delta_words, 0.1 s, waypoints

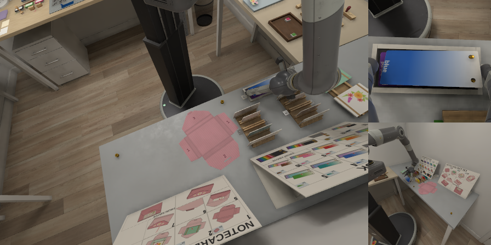R 282 679 475, -19 81 55, 94 0 34, 152, tips 0 -89 176, 30 125 157, 0 87 178, -30 122 159. Base. Camera 1516, -14 90 41, 99 16 0

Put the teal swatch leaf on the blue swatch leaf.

R up 9 tipaway 1 close 1t500500500i500499501m500499500r500503497 B501500499
